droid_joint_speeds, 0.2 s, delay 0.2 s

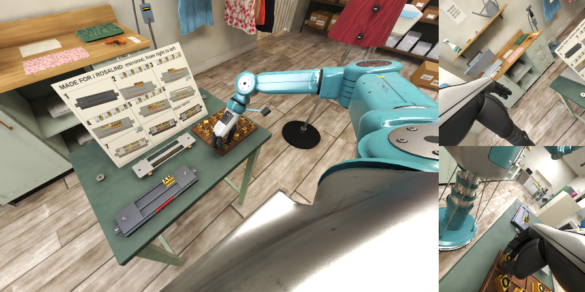R joints 70 68 -82 98 115 -61 -76, 410 -295 39, 0 0 -100, -4 100 0, 14, tips 15 32 124, 24 61 125, 6 61 125. L joints 104 56 -51 94 75 -105 30, 504 353 420, 0 0 -100, -100 0 0, 96, tips 15 12 123, 21 -106 124, 4 -106 125. Torso joints 330. Base. Head -38 52. Camera 120 -46 519, 49 -38 -79, -61 -79 0

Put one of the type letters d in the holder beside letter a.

[0.09, 0.00, -0.08, 0.62, -0.70, 0.60, 1.55, 1.00, 0.000, 0.000, 0.000, 0.000, 0.000, 0.000, 0.000, 0.000, 0.000, 0.00, 0.00, 0.00, 0.00, 0.00, 0.00, 0.00, 0.00, 0.000, 0.000, 0.000, 0.000, 0.000, 0.000, 0.000, 0.000, 0.000, 0.000, 0.000, 0.000, 0.00, 0.00, 0.00]
